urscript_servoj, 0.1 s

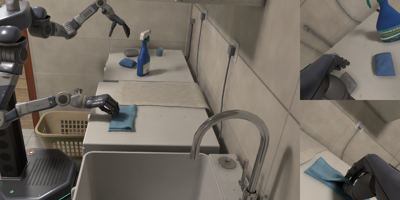R joints 103 30 -102 112 5 -23 25, 538 -291 31, 71 -1 -71, 71 -1 71, 5, tips 15 36 124, 21 56 125, 4 55 126, -13 54 122, -28 56 110. L joints 68 77 -46 83 65 -93 1, 515 446 178, 0 0 -100, -100 0 0, 96, tips 15 12 123, 21 -106 124, 4 -106 125, -13 -107 122, -28 -104 102. Torso joints 500. Camera 620 -1495 744, 6 88 -47, 100 -4 5
servoj([1.7946, 0.5280, -1.7819, 1.9583, 0.0926, -0.4074, 0.4320]) # right
rq_move(242) # right
set_thumb([0.015, 0.036, 0.124]) # right
set_index([0.021, 0.056, 0.125]) # right
set_middle([0.004, 0.055, 0.126]) # right
set_ring([-0.013, 0.054, 0.122]) # right
set_little([-0.028, 0.056, 0.110]) # right
servoj([1.1798, 1.3367, -0.7976, 1.4485, 1.1382, -1.6279, 0.0123]) # left
rq_move(0) # left
set_thumb([0.015, 0.012, 0.123]) # left
set_index([0.021, -0.106, 0.124]) # left
set_middle([0.004, -0.106, 0.125]) # left
set_ring([-0.013, -0.107, 0.122]) # left
set_little([-0.028, -0.104, 0.102]) # left
set_torso([0.500])

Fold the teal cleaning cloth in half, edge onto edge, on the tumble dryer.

servoj([1.7914, 0.5312, -1.7796, 1.9595, 0.0963, -0.4112, 0.4332]) # right
rq_move(255) # right
set_thumb([0.015, 0.042, 0.122]) # right
set_index([0.021, 0.053, 0.124]) # right
set_middle([0.004, 0.052, 0.125]) # right
set_ring([-0.013, 0.051, 0.122]) # right
set_little([-0.027, 0.052, 0.110]) # right
